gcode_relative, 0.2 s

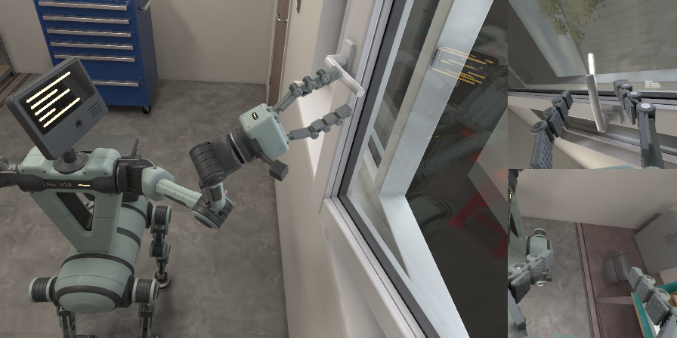R 305 -301 1198, 40 66 -64, 92 -33 22, 116. L 424 669 1503, -24 86 45, -12 44 -89, 71. Camera 977 502 1811, -76 5 -65, 2 100 6

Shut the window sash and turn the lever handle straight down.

T2 G91 G1 X-5.1 Y18.0 Z10.3 A-0.2 B-0.3 C-0.1 S38.2
